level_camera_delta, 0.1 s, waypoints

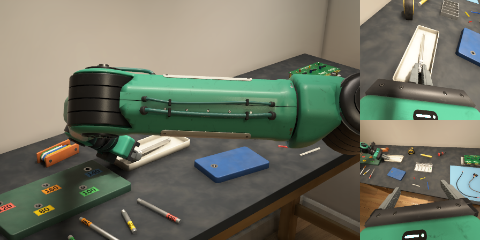R 507 375 1347, -67 65 36, 46 -2 89, 110. L -90 679 1285, 45 65 61, 80 0 -60, 9. Camera 698, 1 41 91, 100 -3 0

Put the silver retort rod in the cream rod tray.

R500500500500500500500 L500500500500499499520
